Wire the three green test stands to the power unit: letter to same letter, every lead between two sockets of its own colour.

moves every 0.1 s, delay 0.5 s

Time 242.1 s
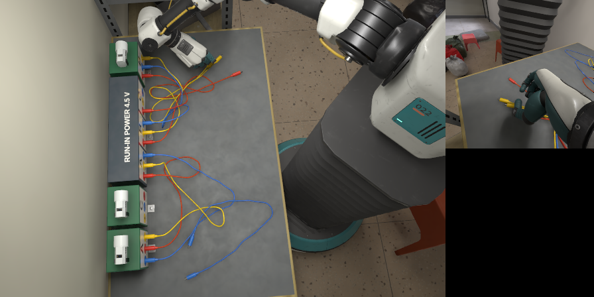C574 R492755406536588533570498429008t517531607i518564608m507544574r490540566l478539559e517665403

R503502499
hold
hold
hold
hold
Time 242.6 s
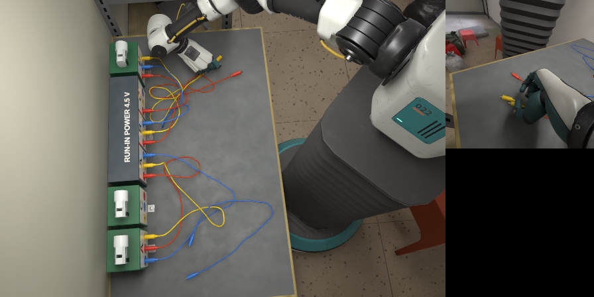C574 R496766407534588533570499429008t517531607i518564608m507544574r490540566l478539559e522676402

hold
R500497499
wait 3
R507501503499500501500
R513504508497499503500
R517508513496498504500
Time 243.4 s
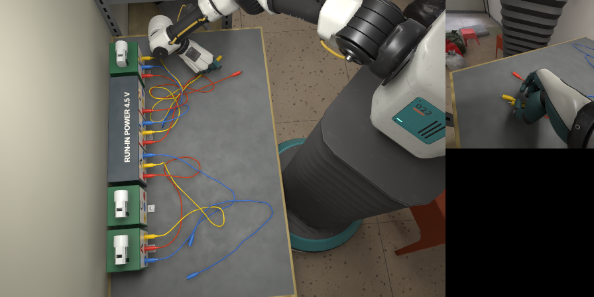C574 R496766408533588533570500429008t517531607i518564608m507544574r490540566l478539559e522676402

R518510513495497505500
R515512510496498504500
R510511506497498503500
R505510502
R502507500
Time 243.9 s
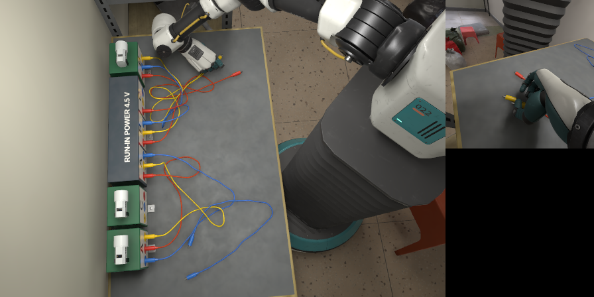C574 R498768410531590531571500430008t517531607i518564608m507544574r490540566l478539559e523674404

R499503497501500499500
R497500494503500498500
R496498493503500497500
R497499493503500498500
R498499495502500499500
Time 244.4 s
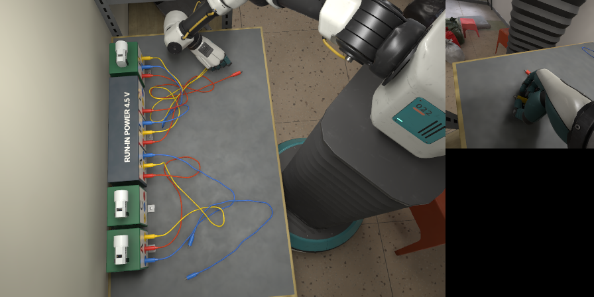C574 R503774414526593527573500432008t517531607i518564608m507544574r490540566l478539559e526674406

R500500497
R501500498
Rt499499500
hold
hold
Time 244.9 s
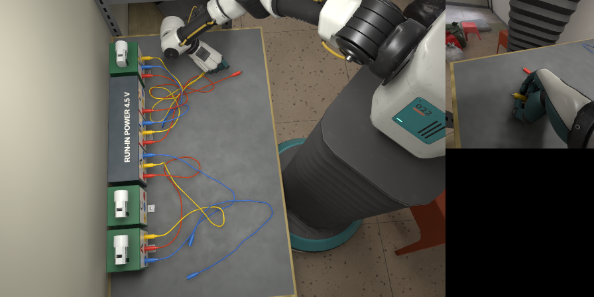C574 R502775412529591531573500432008t518531607i518564608m507544574r490540566l478539559e527680403

Rt498499500
Ri500500501
hold
Rt498500501
Ri499500501
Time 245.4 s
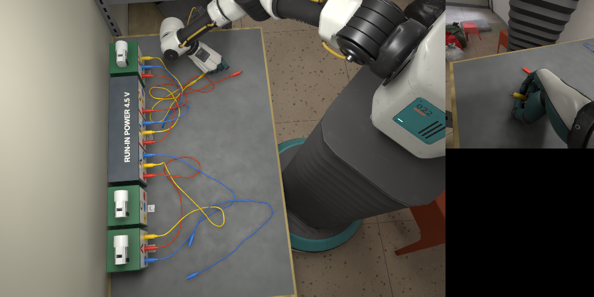C574 R501776412529591531573500432008t519530606i518564607m507544574r490540566l478539559e527682402

hold
hold
hold
Rt499504501i500495501
Rt500505500i501495500
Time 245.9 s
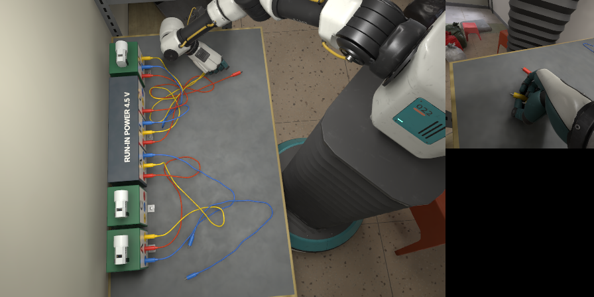C574 R501776412529591531573500432008t518530606i518563608m507544574r490540566l478539559e527682402

Ri501495500
Ri501495500
Rt499500500i499500500
Rt500507496i501491495m500500499r500500499l501500499
Rt502517489i504483488m500500497r500500497l501500497
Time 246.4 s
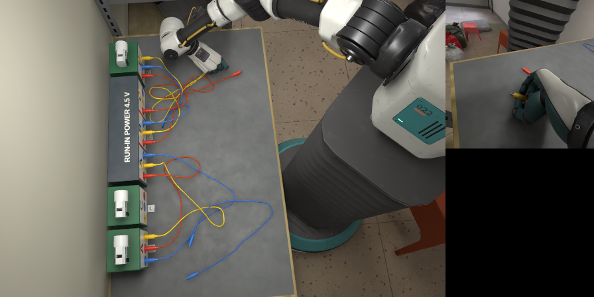C574 R501775412529591531573500432004t518533607i518560608m507544574r490540566l478539559e527682402

Rt503523484i505478484
R501497499m500500497r500500497l501500497
R501488499t503524484i505478484m500500497r500500497
R501479498501501500500m500500497l500500498
R498469496503503500500t502520487i505480486m500500497r500500497l500500498
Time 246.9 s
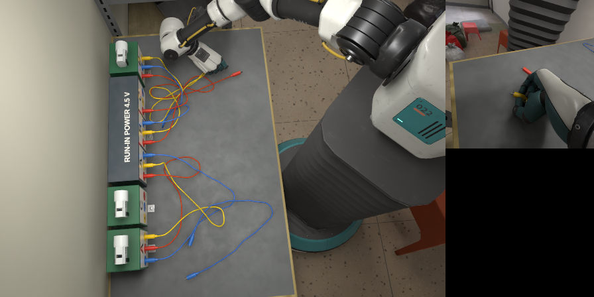C574 R501776412529591531573500432000t518535605i519556606m507544573r490540564l479539558e527682402

R495467493506505499500t501516490i504483489m500500497l500500498
R489470489509509498500t501511493i503487492m500500497r500501497l500501498
R485475486512513498500t500510494i502489493m500500497r500501497l500501498
R483479485513515497500m500500497
R483480485514516497500m500501498r499501499l500501499
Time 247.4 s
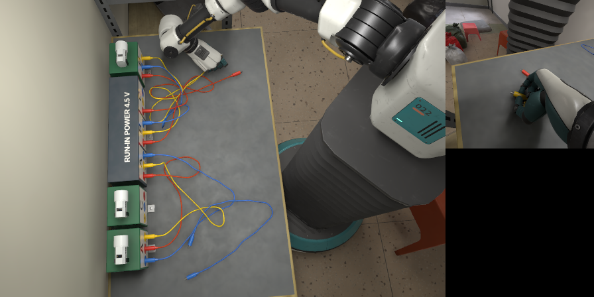C574 R501771412529590531573500431000t519536606i519557607m507544568r490540560l479539555e526677404

R485484486514516498500i502489494
R486486487514516500500
R488491488513515502500r500502499l500501500
R489494489513515504500
R490496490514515504500
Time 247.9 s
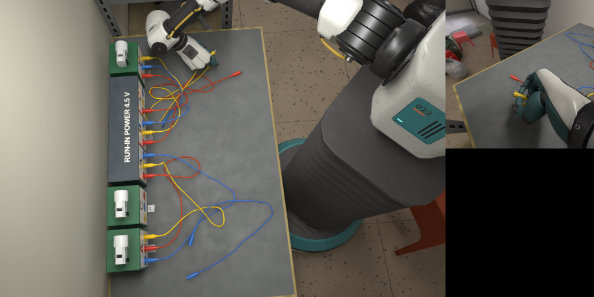C574 R494758406541581541557513419000t518536606i519556607m507544563r490541556l478541551e519666403

R490497491514515504500
R492498490513515503500
R492498490513515503500
R494498490514515503500
R495498490514515503500
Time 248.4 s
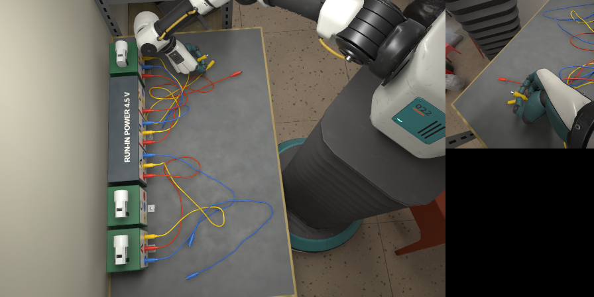C574 R487754401551572547533535412000t518536606i519556608m507545563r490543556l478542551e517666402

R496498490514515503500
R495498489514515503500
R496497489514515503500
R496496488513515503500
R495494488513515503500
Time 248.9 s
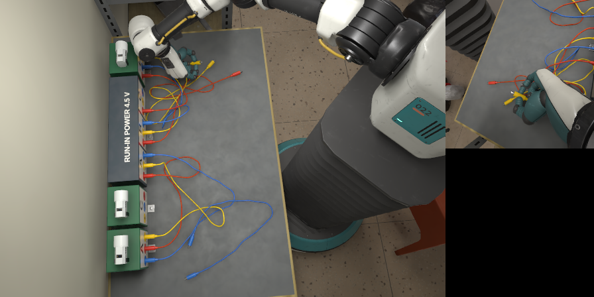C574 R483754397560563549508556417000t518536606i519557608m507545563r490543556l478542551e517668401

R495494488513515503500
R495495485512516504500
R495496482510517505500
R495496479509518505500
R495497478508518505500
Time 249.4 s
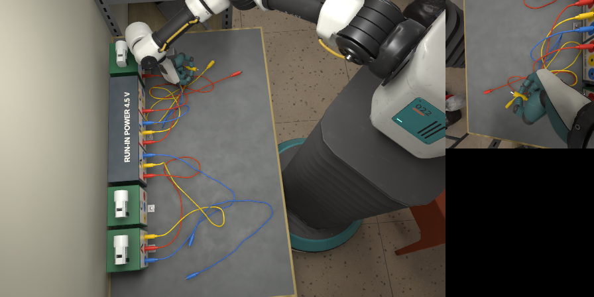C574 R480753392570555545485573434000t518536606i519557608m507545563r490543556l478542551e516669400

R494498477507519506500
R493498476505519506500
R492499476505520506500
R492499476504520505500
R493500477504520505500
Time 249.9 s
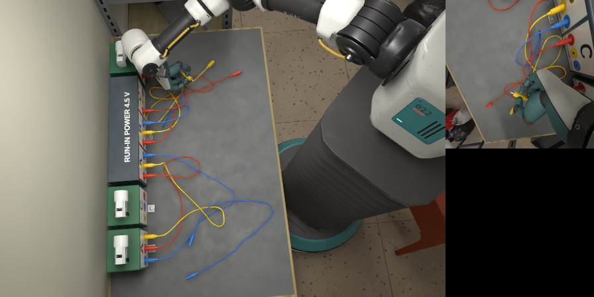C574 R477752382578553533463581455000t518536605i519557608m507545563r490543556l478542551e516669399

R495500477503519505500
R497501478504519506500
R497501478504519506500
R496500477504517509500
R495499475504515513500
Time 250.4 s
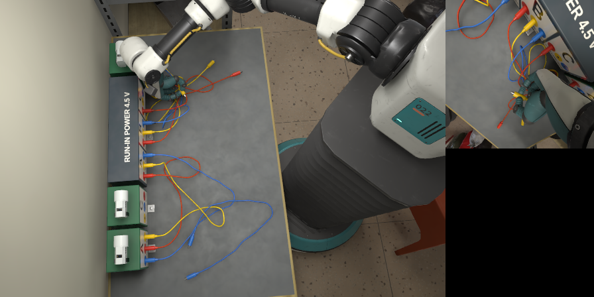C574 R473752370580559511444580478000t518536605i519557608m507545563r490543556l478542551e516670399

R495497475505513515500
R495497475505512516500
R495497478504512516500
R496497482503514515500
R497498487502516513500
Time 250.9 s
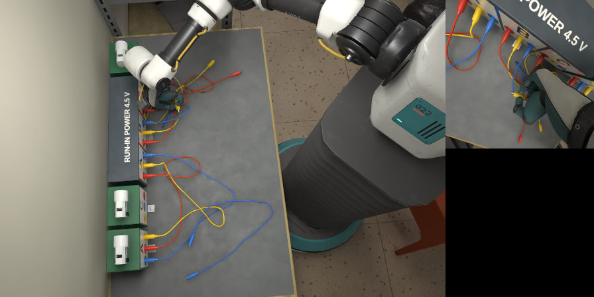C574 R470754359573568493432574500000t518536605i519557608m507545563r490543556l478542551e516668400

R498499490501517512500
R499500492500517512500t502510495i503488492
R499499493500517512500
R498499495501518511500
R498498498501519510500
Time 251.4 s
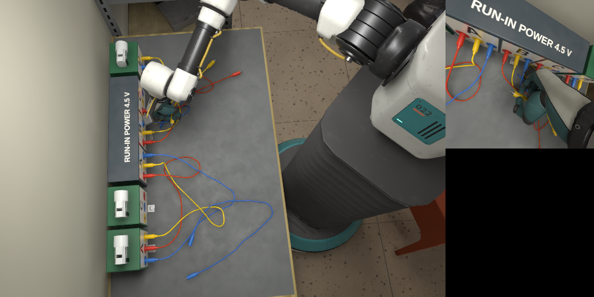C574 R466754348548586484418551524000t518536605i519557608m507545563r490543556l478542551e516663402

R498498504500519507500
R497498509500519506500
R496498512500520505500
R497498513500520504500t501510495
R496497514500520504500
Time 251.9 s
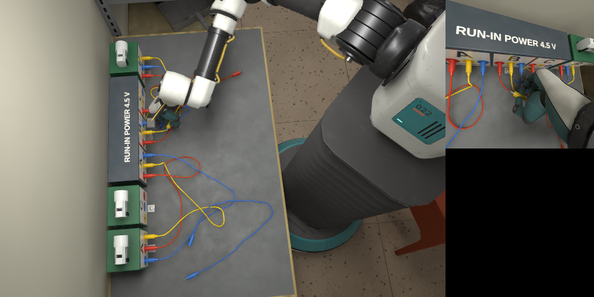C574 R464755345524593473421535550000t519536606i519556608m507545563r490543556l478542551e522671404

R495498513499520504500
R494498513499520504500
R493498514499520504500
R492499515499520503500
R492500516498520503500
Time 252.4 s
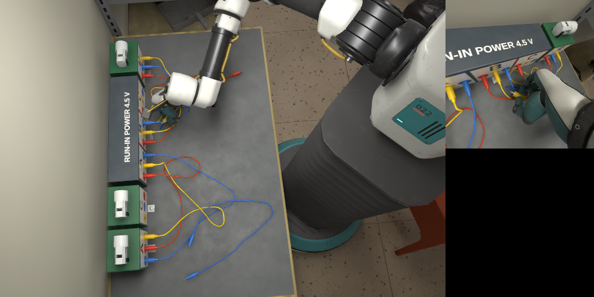C574 R461754351506595468439529574000t519536606i519556607m507545563r490543556l478542551e521667405

R492503517497520503500
R491505518496520504500
R491507518495519504500
R490508517496517504500
R489513514497514503500
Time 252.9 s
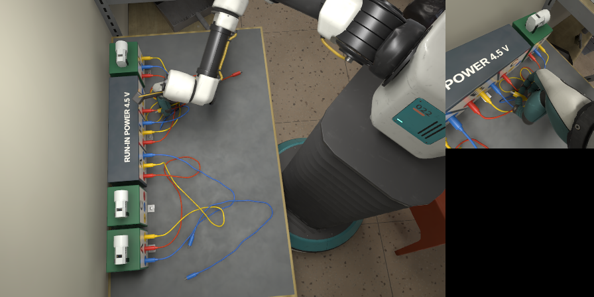C574 R457755358488593467466528590000t519536606i519556607m507545563r490543556l478542551e520667405

R489517509498510502500
R492517503
R495513500
R498507498
hold
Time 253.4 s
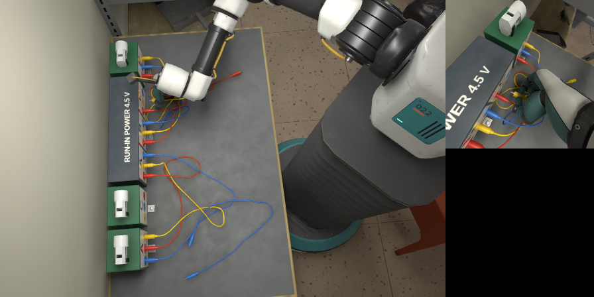C574 R451759367472590466493533594000t519536606i519556607m507545563r490543556l478542551e524674405

hold
R500498500
hold
hold
R498499499500497501500
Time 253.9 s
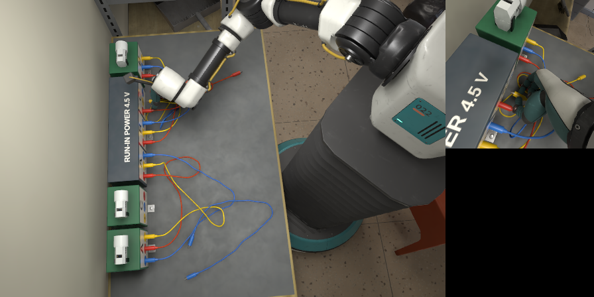C574 R448765368470589467497534594000t519536606i519556607m507545563r490543556l478542551e529687400

R495500500500493503500
R494501500500493503500
R495500500
R495499499
R495498498
R496497498500500499500
R496496498500500498500
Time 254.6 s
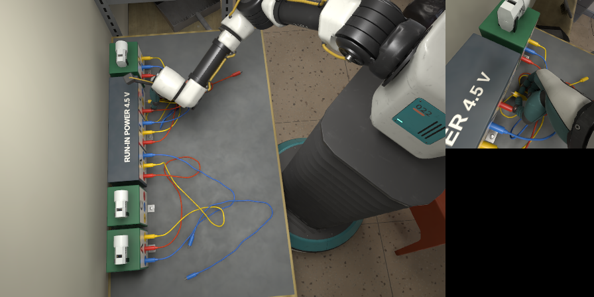C574 R447766368470589465491534594000t519536606i519556607m507545563r490543556l478542551e529687400

R496496498500500498500t501514493i503486490
Rt502516491i504484488
Rt502519489i504481486
R499497497500499500500t503521487i505479484
Rt504523485i506477482
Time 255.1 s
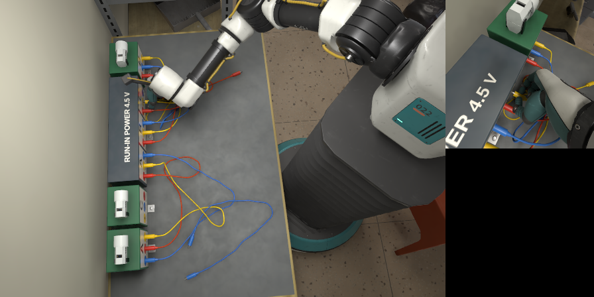C574 R444766368471589464489534593000t518536606i519556607m507545563r490543556l478542551e529688398

R498496497i506477481
R496495497500500500500t503523484
R494494495500500499500
R492494494
R491494494
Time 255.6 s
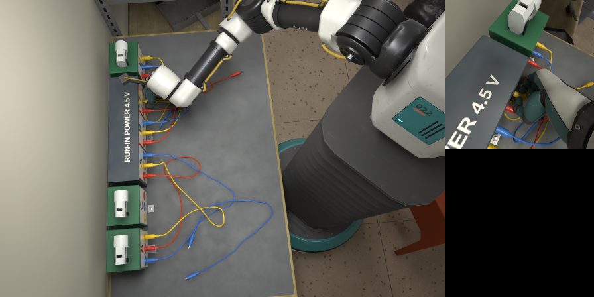C574 R444766368472589464490534593000t518536606i519556608m507545563r490543556l478542551e528689398

R490494493
R489494492
R489493492
R488493491
R488493491
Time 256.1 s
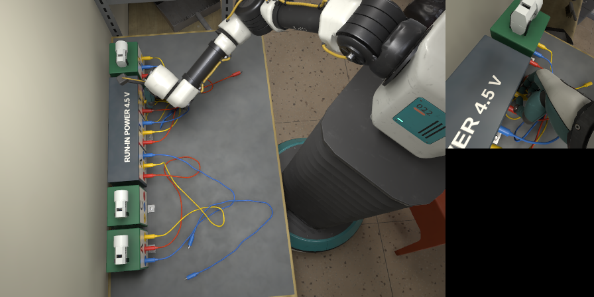C574 R443766368474590464491535593000t517537605i518557608m507545563r490543556l478542551e527690396

R491494492
R498496497
R503497500
R504498499
hold
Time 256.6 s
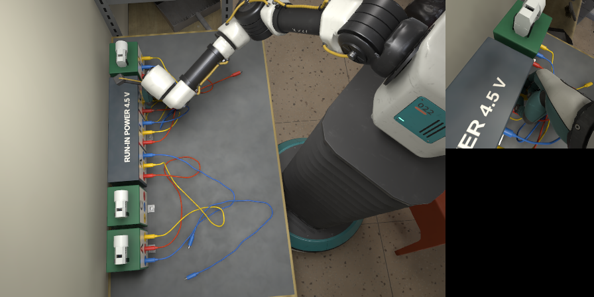C574 R442765367474590465492534594000t516538605i518558608m507545563r490543556l478542551e527691394

hold
R501497498t503520486i505478484
Rt501510494i502489494
Rt500499500i500500501
Rt500497500i500502500
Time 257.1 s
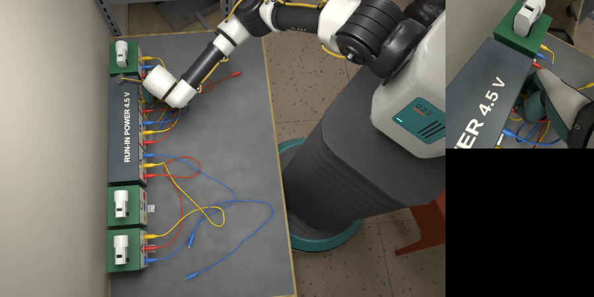C574 R442766367474590464490534593000t517538605i518557608m507545563r490543556l478542551e527689396

Rt500496500i500503499
Ri500502499
Rt500499500
R503498500
R507498500
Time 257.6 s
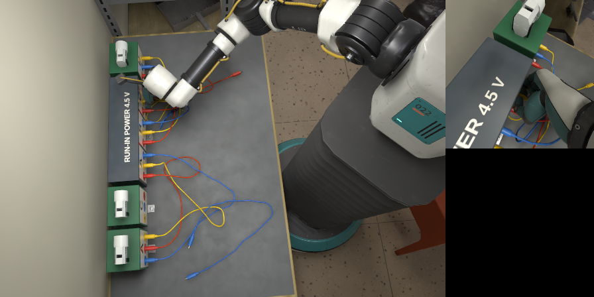C574 R442765368474589464490535593001t517536605i518559609m507545563r490543556l478542551e527689397

R510498501
R511498501m500499504r500499502l500499501
R511497501m500499505l500500502
R511497501t501499501m500499507r500498506l501498504
R508498500m500500506r500499504l500499503
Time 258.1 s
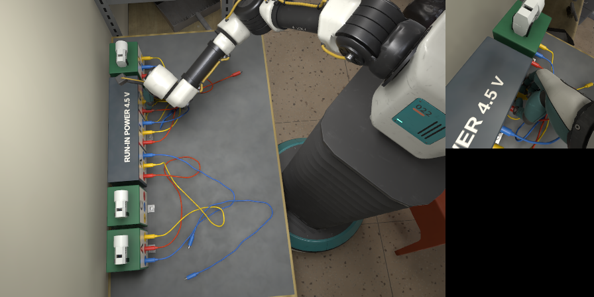C574 R444765367474589464490535593004t517534605i518561608m507545563r490543556l478542551e528688398

R504498500m499500505l501498505
Rr500498503
Rm500500502r500498503l501499503
Rr500499503
Rm500500501l500500501
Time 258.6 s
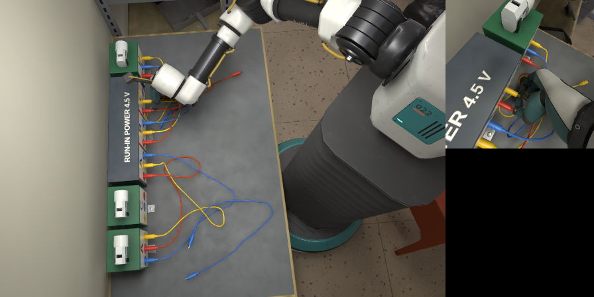C574 R448765368473589464490534593004t517533606i518561608m507543570r490541561l478540555e528683402

Rl500500501
R500499500r500501501
Rr500501501
hold
hold
R505490501501500500500t500498500i500503500
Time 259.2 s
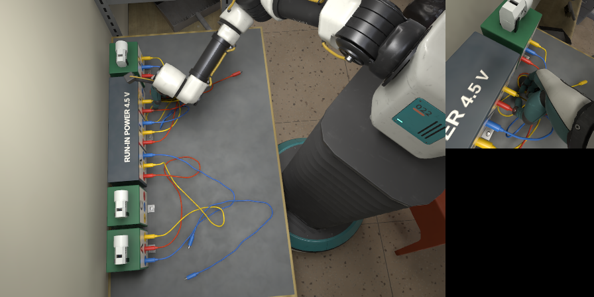C574 R449765368474589464490535593004t518533606i518561608m506543574r490539565l478539559e528683402

R509482502502499500500
R512479499503495497500t500498500
R514482494504492494500
R510486489505487492500
R506488487505484490500
R502490488505483489500
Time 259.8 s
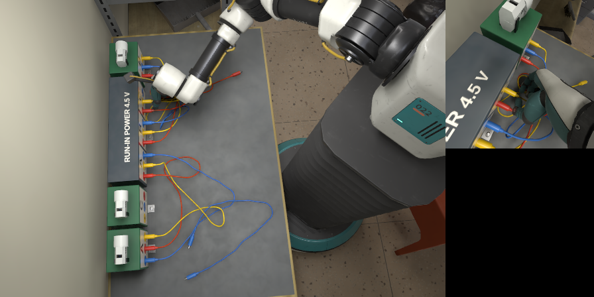C574 R449764369474590464490534593005t518532606i518562608m506543574r490540566l478539560e527681403

R502490490505483489500
R504494493503483489500
R505496496502482488500
R505497499502483488500
R506498499502483488500
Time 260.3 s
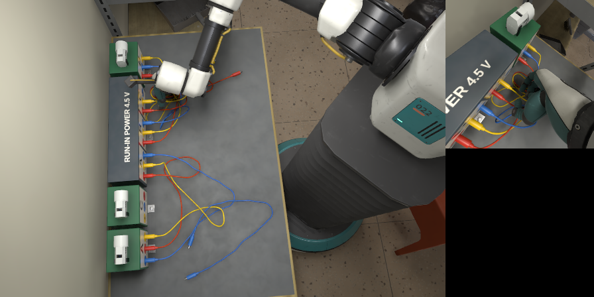C574 R454757366488594467478530593008t518530606i518564608m506543574r490540566l478539560e518662404

R507498500501482489500
R507498500501482490500
R507496501501481491500
R508496500501481492500
R508496500501481493500
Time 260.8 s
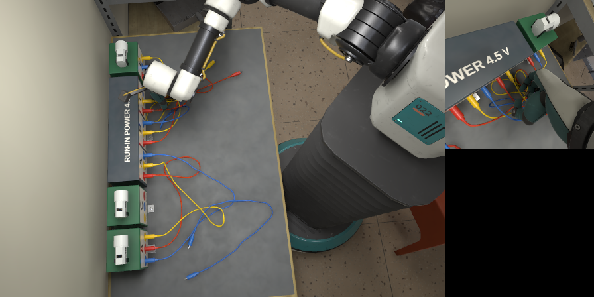C574 R457755363519595474455532583008t518530606i518564608m506543574r490540566l478539560e518669402

R507496500501481493500
R506495499501480493500
R505495499500480493500
R505496499500480493500
R505495499500481493500
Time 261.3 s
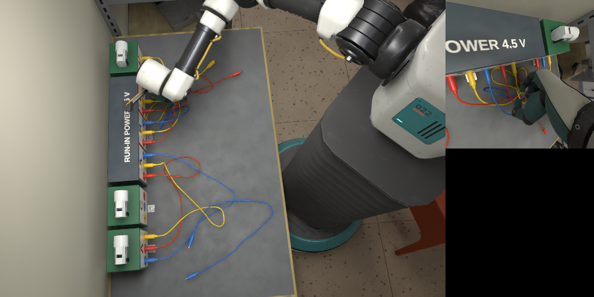C574 R461754364541590485437540566008t518530606i518564608m506543574r490540566l478539560e518668402

R505495500499481493500
R504495502497481492500
R503495505496481491500
R503495505496482491500
R503495505496482491500
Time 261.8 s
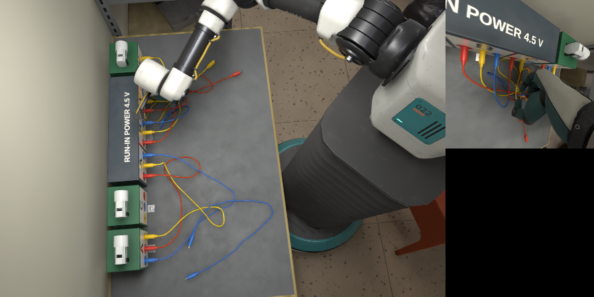C574 R464753364554584502423548542008t518530606i518564608m506543574r490540566l478539560e518669401

R503496506496482490500
R503497508497482491500
R504498509497482492500
R504498510497481492500
R504498511496481492500
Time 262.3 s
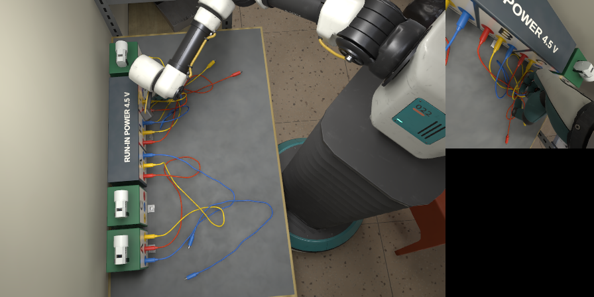C574 R466751367563576517422561514008t518530606i518564608m506543574r490540566l478539560e516666400

R504499513495481492500
R504500516494482492500
R504501518494482492500
R504501518494482491500
R504501518492483491500
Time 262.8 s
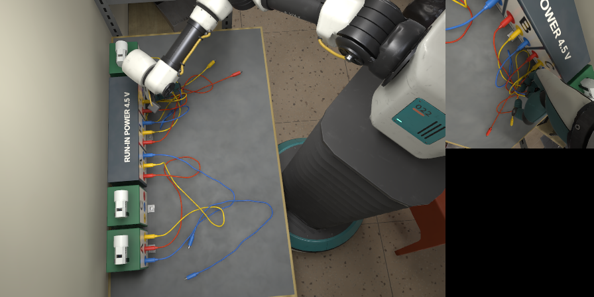C574 R467750372566568533432572486008t518530606i518564608m506543574r490540566l478539560e516669399

R504501516490483492500
R504500515489484493500
R505500514489484493500
R504500514488485494500
R504500513487485495500
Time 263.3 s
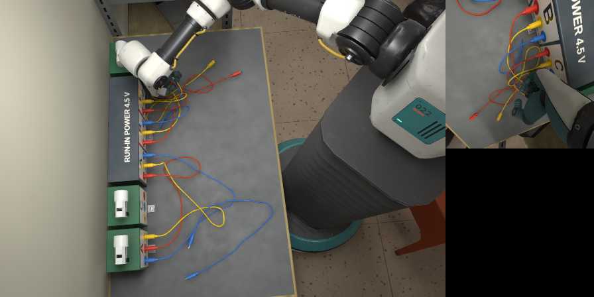C574 R468751380563563545450578462008t518530606i518564608m506543574r490540566l478539560e516668400

R504499513486485495500
R505499512486485495500
R507499511487485495500
R509499509488484496500
R511498509488483496500
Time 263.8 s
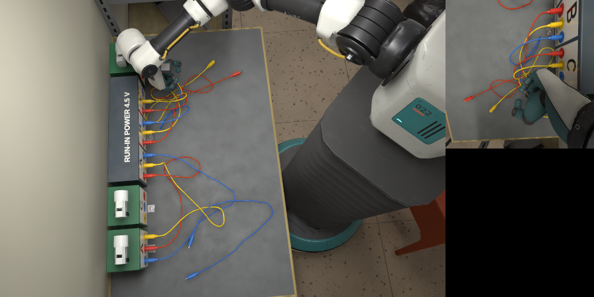C574 R469753388557565550476572434008t518530606i518564608m506543574r490540566l478539560e515668399

R511498509489483496500
R512498508489483496500
R513498506488483496500
R513498505488484495500
R513498505488484495500
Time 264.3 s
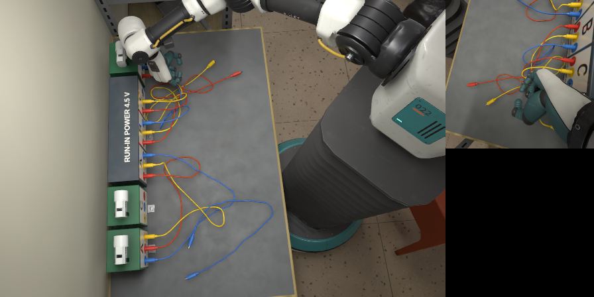C574 R472754394549572548501555417008t518530606i518564608m506543574r490540566l478539560e515668399

R513499504488484495500
R513499504489483496500
R515501503489483496500
R516502503489483496500
R517504504489484495500
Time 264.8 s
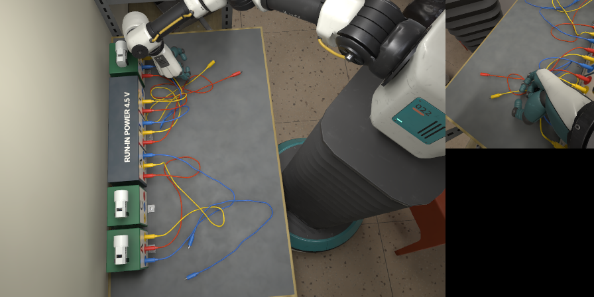C574 R477754398541579546530536412008t518530606i518564608m506543574r490540566l478539560e516669399

R517505504489484495500
R517509504490485495500
R516513505491487496500
R513519505495492497500
R509519505498496499500
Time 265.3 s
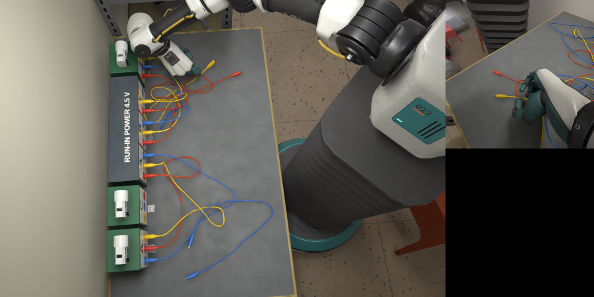C574 R482756400535584541554517418008t518530606i518564608m506543574r490540566l478539560e517670400

R506513502
hold
hold
hold
hold
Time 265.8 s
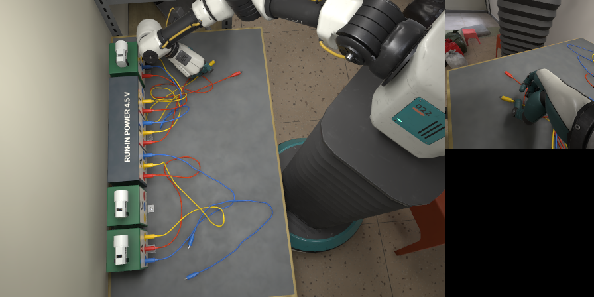C574 R489762402532588534573500431008t518530606i518564608m506543574r490540566l478539560e520678398

hold
R503497499
hold
R502497498
R501497498
hold
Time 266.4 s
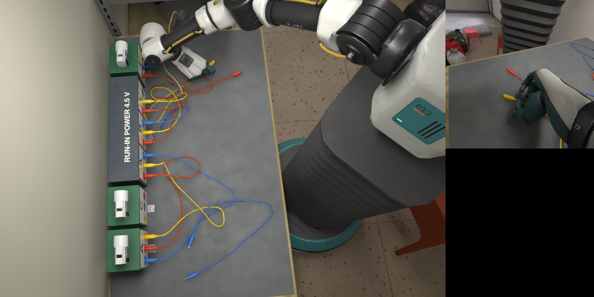C574 R490766403532588534573500432008t518530606i518564608m506543574r490540566l478539560e521682396

hold
R505502502
R509507506500499500500
R512512509
R511513509500499500500
R508513506
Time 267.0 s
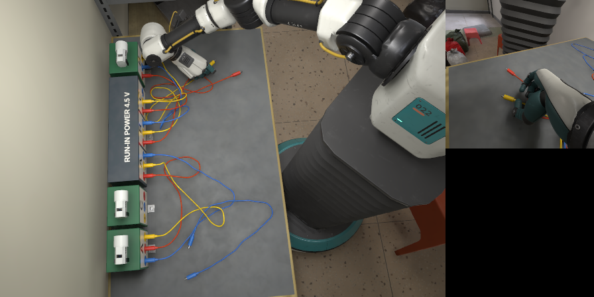C574 R490766403532588534573500432008t518530606i518564608m506543574r490540566l478539560e521682396

R505512503
R503509500
R502505499
R502501498
Ri499500500
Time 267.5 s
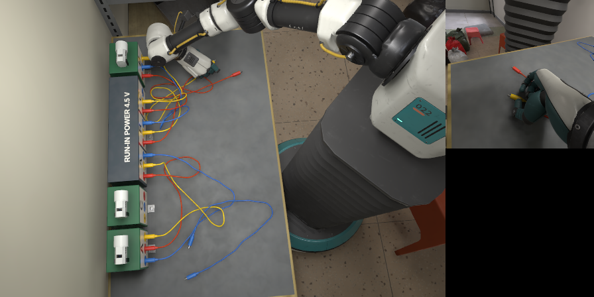C574 R494773407532588535574500433008t518530606i518564608m506543574r490540566l478539560e523687394

hold
Rt499500501i499500500
hold
Rt499503501i500497501
Rt499504501i500496501
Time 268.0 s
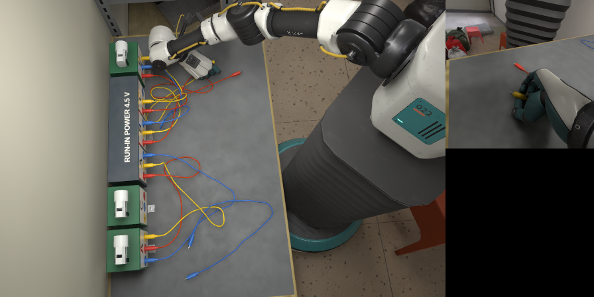C574 R495776408532588535574500433008t518530606i518564608m506543574r490540566l478539560e523690390

Ri500495500
Rt499503500i500495500
Ri500495500
Rt499502500i500498500
Rt500505496i501493496m500500499r500500499l500500499
